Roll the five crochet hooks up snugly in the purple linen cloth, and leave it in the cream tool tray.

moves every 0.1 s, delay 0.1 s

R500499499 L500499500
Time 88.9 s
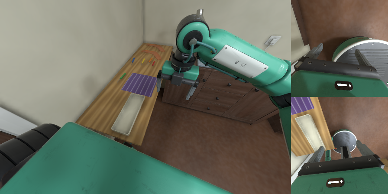C550 R528577320500600499594500466110e613553300 L472749304510598516586500449110e424651225 E521549

B501499502
B502496507
B504493514
B506489521
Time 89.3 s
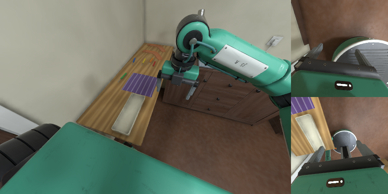C550 R528577320500600499594500466110e613553299 L472749304510598516586500449110e424651225 E521549

B508486527
B510482534
B512479540
B514476547
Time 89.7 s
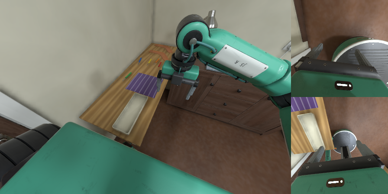C550 R528577320500600499594500466110e613553298 L472749304510598516586500449110e423651226 E521549

B516474552
B518471557
B519469562
B521467567
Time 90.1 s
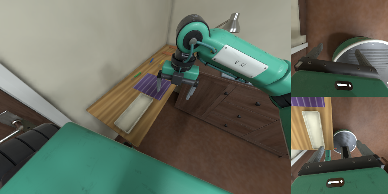C550 R528577320500600499594500466110e613553300 L472749304510598516586500449110e424651225 E521549

B522465571
B523463574
B524461576
B525460579
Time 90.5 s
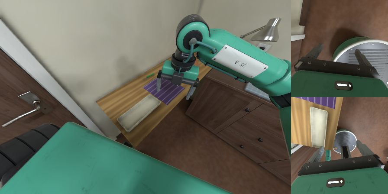C550 R528577320500600499594500466110e613553300 L472749304510598516586500449110e424651225 E521549

B526460581
B526459582
B526459582
B526459582
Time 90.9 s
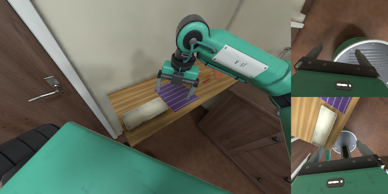C550 R528577320500600499594500466110e613553296 L472749304510598516586500449110e421651227 E521549

B526460581
B526460580
B525461577
B524462576
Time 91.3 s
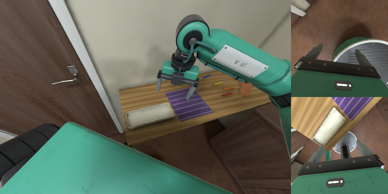C550 R528577320500600499594500466110e613553296 L472749304510598516586500449110e421651227 E521549

B523464573
B522465570
B520467565
B518469560
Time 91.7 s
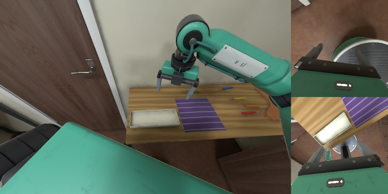C550 R528577320500600499594500466110e613553296 L472749304510598516586500449110e422651226 E521549

B517472556
B516475551
B514477545
B511480538
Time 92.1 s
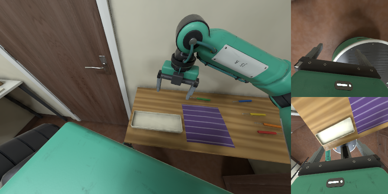C550 R528577320500600499594500466110e613553297 L472749304510598516586500449110e422651226 E521549

B509484531
B507487525
B506490519
B504494512
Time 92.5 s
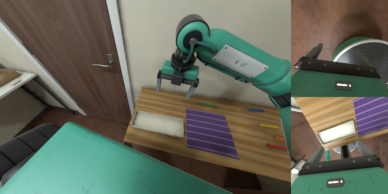C550 R528577320500600499594500466110e613553299 L472749304510598516586500449110e423651225 E521549

B501498505
hold
hold
hold
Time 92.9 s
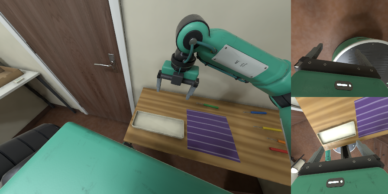C550 R528577320500600499594500466110e613553300 L472749304510598516586500449110e424651225 E521549

hold
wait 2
E499500
E486499
E460497
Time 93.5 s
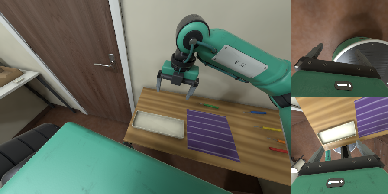C550 R528577320500600499594500466110e613553300 L472749304510598516586500449110e424651225 E521549

E427495
E396493
E372492
E358491
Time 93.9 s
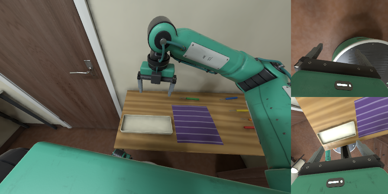C549 R504578324500600499600500491110e592553326 L454749293505598518596500473110e428651205 E506548

E358491
E370491
E394493
E427495
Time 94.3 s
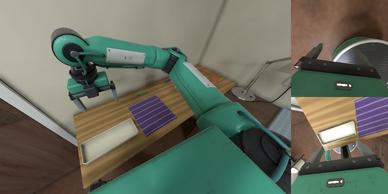C547 R451578308500600499587500550110e521554360 L427750254494598517594500533110e457652167 E471546

hold
hold
hold
hold
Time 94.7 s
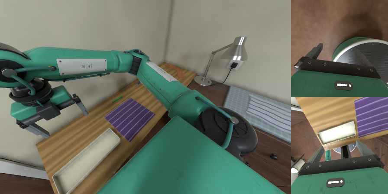C546 R433579293501600499572500570110e489554361 L424750235490598516583500555110e474652158 E457545

hold
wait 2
R503506512500505500500e514493508 L486495492
R504513525500510500500e529484516 L471491484
R505516532500512500500e535479517 L462487479500501500500
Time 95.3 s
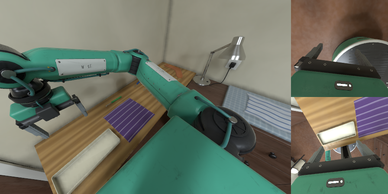C546 R433580295501600499573500568110e490553362 L421750234490598515583500556110e473652157 E457545

R506517533500514500500e535481515 L459485476500502500493
R505516532500515500500e529493512 L458481476499503500500
R505515531500516501496 L460476477499505500489
R505516529501516501500 L463470480499506500500
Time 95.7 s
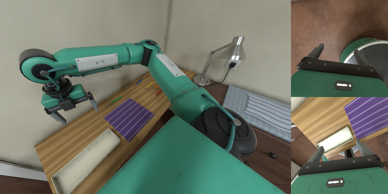C546 R435587309501600499586500551110e504546369 L404743223491598515585500553103e461650148 E457545

R505515527501516500490 L467465482498507499489
R504514527500516500500 L472459485498507500500
R504514527500516500492 L478454489498508500489
R505513526500516500500 L485451493498508499500
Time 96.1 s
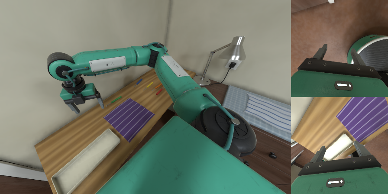C546 R436595322500600499596500528097e514550373 L389728215492599514590501544081e448644137 E457545

R505513526501516500492 L489449496498508499489
R505513526501515500500 L493448498498509500500e480487488
R504513525500515500493 L496448500498509500489
R504513525500516501500 L498448500497509500500
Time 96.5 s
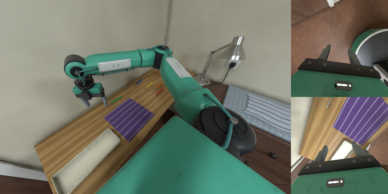C546 R438602335501600500600499501075e522555375 L384702213495599511595502530050e436636128 E457545

R505513525501516501491 L498448500497509499489
R505514526501516500500 L498447501498509499500
R504514527500515500491 L497447501498509500489
R505514528500515500500 L497448501498509499500e472488501
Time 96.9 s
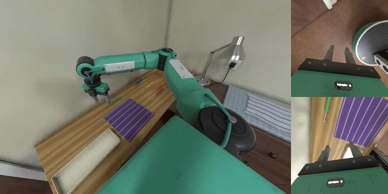C546 R439607345500600500598500479065e526557376 L383682213497600508598502518037e427631125 E457545

R505515528501516500490 L498447501498509499500e469486502
R505516530501516501500 L498447501498509500500e457470497
R505517532500516501493 L497447501498509500500e445451492
R506518534500515500500 L497448501498508499500e443439492
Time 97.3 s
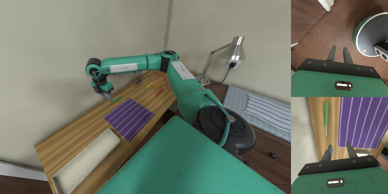C546 R440615358500600500590500456046e532561377 L381659213498600506600502504026e413622124 E457545

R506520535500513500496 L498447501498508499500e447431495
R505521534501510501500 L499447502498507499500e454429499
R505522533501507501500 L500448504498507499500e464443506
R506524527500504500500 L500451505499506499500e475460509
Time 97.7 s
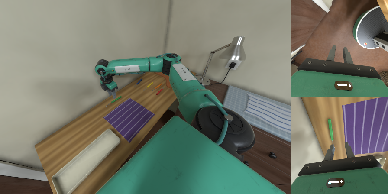C546 R442624374500600500579500439035e535564377 L381635214499600502600501491026e390593121 E457545

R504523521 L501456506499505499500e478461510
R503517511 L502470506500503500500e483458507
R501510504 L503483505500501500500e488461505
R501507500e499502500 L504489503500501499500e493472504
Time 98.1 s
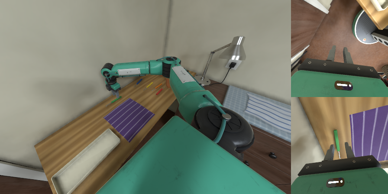C546 R443634383500600499577499436035e536568377 L381617217499600500599501484026e381574124 E457545

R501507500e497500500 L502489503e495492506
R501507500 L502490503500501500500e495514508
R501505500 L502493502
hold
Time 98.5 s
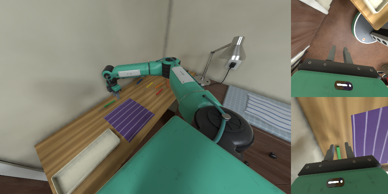C546 R443637383500600500577500436035e536569377 L382613219500600500598500482026e378569126 E457545

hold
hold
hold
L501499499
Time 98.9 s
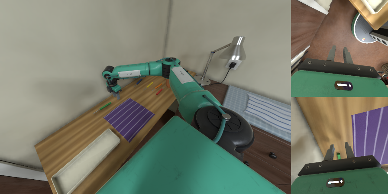C546 R443638383500600500577500436035e536569377 L382612219500600500598500482026e377570127 E457545

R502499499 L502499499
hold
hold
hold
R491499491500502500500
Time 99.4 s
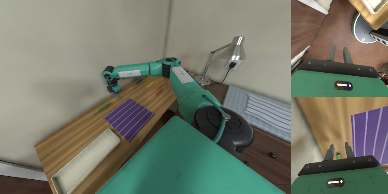C546 R444638383500600500577500436035e536569377 L382612219500600500598500482026e377570127 E457545

R482499481500504500500
R478499477501504500500
R479499478501504501500
R482500481
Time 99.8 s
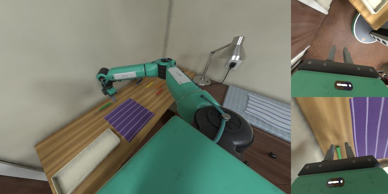C546 R436637375500600500574500432035e530570376 L382612219500600500598500482026e378571127 E457545

R487500486
R493499492500500500500
R498499497
hold
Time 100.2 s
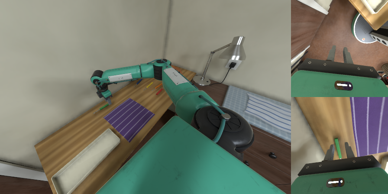C546 R431638370500600501573500431035e524571375 L382612219500600500598500482026e378570127 E457545

hold
R494499494501500502497
R487499487502500503500
R487499486
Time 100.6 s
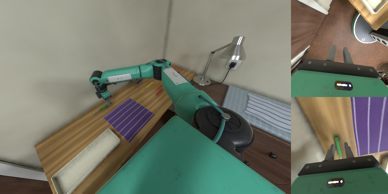C546 R429638368498600502573502431032e523571375 L382612219500600500598500482026e377570127 E457545

R489499488
R494499494 L501499499
R499499498500500501500
hold
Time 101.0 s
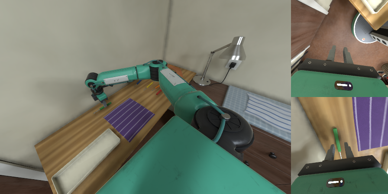C546 R425638364497600502573503431032e518571374 L382612219500600500598500482026e378570127 E457545

hold
R501507502501500500495
R500515505501500500493
R500516504
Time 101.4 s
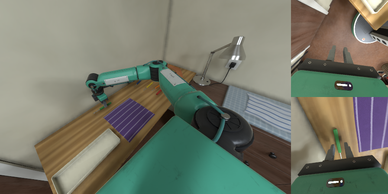C546 R425640365497600503573504431025e518572374 L382612219500600500598500482026e378570127 E457545

R501513501
R502507500
hold
hold
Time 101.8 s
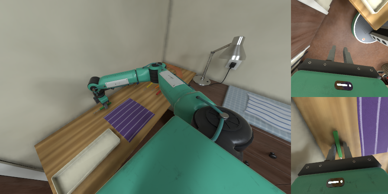C546 R425645366497600503573504431025e518575373 L382612219500600500598500482026e378570127 E457545

R501499500500500500474
hold
hold
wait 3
R501482500
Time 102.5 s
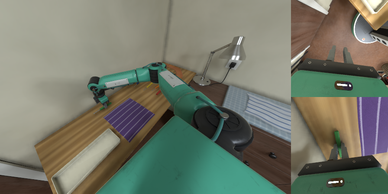C546 R425645366497600503573504431012e518574373 L382612219500600500598500482026e378570127 E457545

R504466499
R516461495499499500500
R530466491499498499500
R542479489499498499500
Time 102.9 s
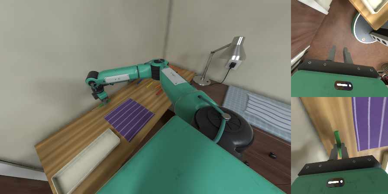C546 R427633365497600503573504432012e522569375 L382612219500600500598500482026e378570127 E457545

R550493487499498499500
R553500486499498499500e546495504
R554501485498497498500
R553500485
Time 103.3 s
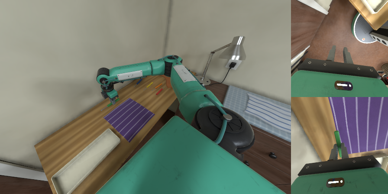C546 R447628360498600502575503434012e540565377 L382612219500600500598500482026e377570127 E457545

R552501485499498499500
R547506486499498499500
R539512489
R524519493499499499500
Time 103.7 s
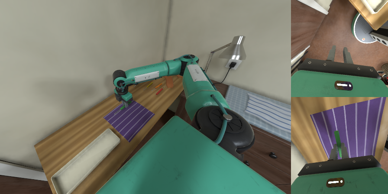C546 R469628354499600501578502437012e560565376 L382611219500600500598500482026e377570127 E457545

R511521497
R504514499
hold
hold
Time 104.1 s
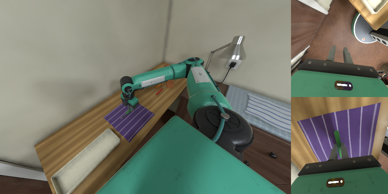C546 R476636352500600500578500438012e565568375 L382612219500600500598500482026e377571127 E457545

hold
R496506495
R492514491500500499500
R494517492
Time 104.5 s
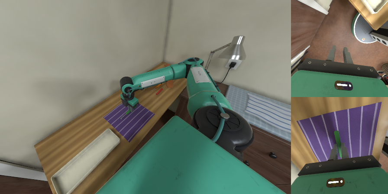C546 R475637352499600500578500438012e564569375 L382611219500600500598500482026e377571127 E457545

R497514497
R500508499
R501502499500500501510
R501499500500500500508
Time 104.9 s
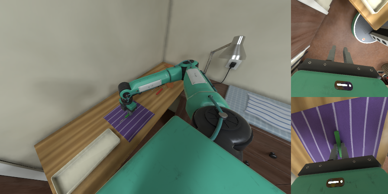C546 R473643350501600500578499438012e561572375 L382612219500600500598500482026e377570127 E457545

R501499500500500500500
hold
L501499499
hold
hold
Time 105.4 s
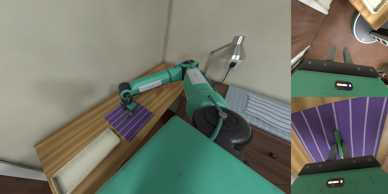C546 R473643350500600500578500438020e561572375 L382611219500600500598500482026e377570127 E457545

R501483501e501489501
R501468504500499500500
R504465515501498501500
R506470529501498501500
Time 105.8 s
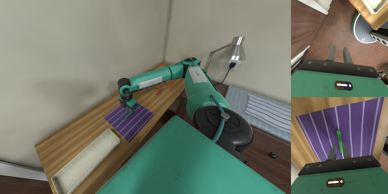C546 R473635352500600500579500439020e562569376 L382612219500600500598500482026e377570127 E457545

R507480542500498501500
R508491548500498501503
R509498550501497502500
R509499550502497502500
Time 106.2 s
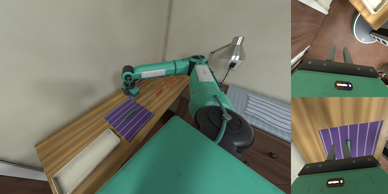C546 R476628371498600501581502441023e569565374 L382612219500600500598500482026e377570127 E457545

R509499550502497501500
R508499549502497501504
R509499549502497502500e501496500
R509499549502497502500
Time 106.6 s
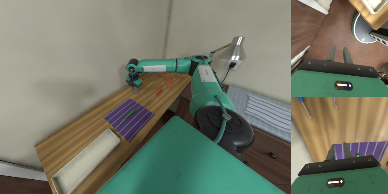C546 R479628393496600502584505445027e572565373 L382612219500600500598500482026e377570127 E457545

R509499550502497502500
R509499549501498501504
R508499549501498501500
R507499549502498501500
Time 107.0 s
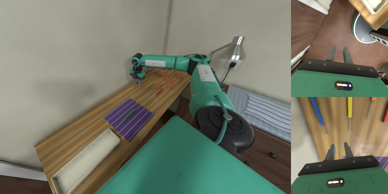C546 R482628416493600503585508449031e571564374 L382612219500600500598500482026e377570127 E457545

R508500549502498501500
R508501547
R507506542
R506511534
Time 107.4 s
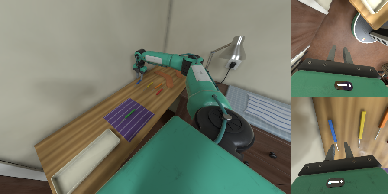C546 R485629437491600504587509451031e563565375 L382612219500600500598500482026e377570127 E457545

R503516520
R501518508
R501513501
hold
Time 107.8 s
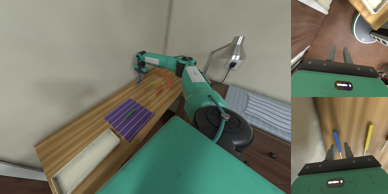C546 R487636445492600505587510451031e556568376 L382612219500600500598500482026e377570127 E457545

R500499499
hold
R499500499500499500496
R495507498500498500500
R491514497500497501495
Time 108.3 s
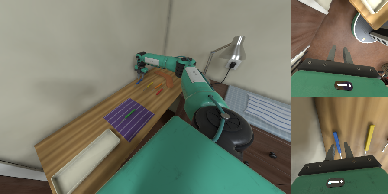C546 R486637445492600505587510451031e555569376 L382612219500600500598500482026e377570127 E457545

R493516497
R497514498
R500508499
hold
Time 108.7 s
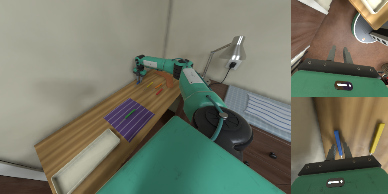C546 R483643445491599504588510454026e553572376 L382612219500600500598500482026e377570127 E457545

hold
R500498499501500500474
hold
hold
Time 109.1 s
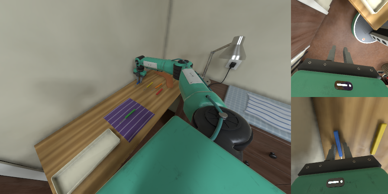C546 R483644445491599505588511454023e553572376 L382612219500600500598500482026e377570127 E457545

hold
hold
hold
R501484499
R500468496
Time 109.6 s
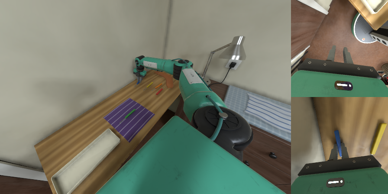C546 R483643445491599505588510454012e554571376 L382612219500600500598500482026e377570127 E457545

R500462484499501499500
R500467470499502499500e517483500
R498480458499503499500
R498492451498503499500
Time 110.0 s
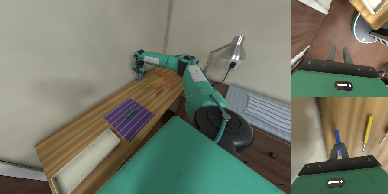C546 R483630438492600505587510452012e560565376 L382612219500600500598500482026e377570127 E457545

R498499448498502499500
R498500447498502499500
R498500447498503499500
R498500447498504499500
